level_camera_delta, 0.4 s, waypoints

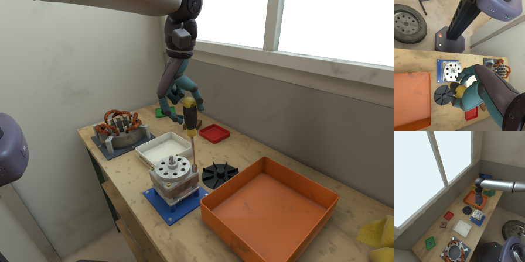R -31 240 493, 46 88 8, -89 46 -2, 43, tips 15 18 124, 24 76 125, 6 76 125, -10 41 61, -22 40 56. Base. Camera 1360, -3 51 86, 100 5 0

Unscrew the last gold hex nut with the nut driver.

R500495503500612499501t500500500i500500500r500499505l500500504 B500499500
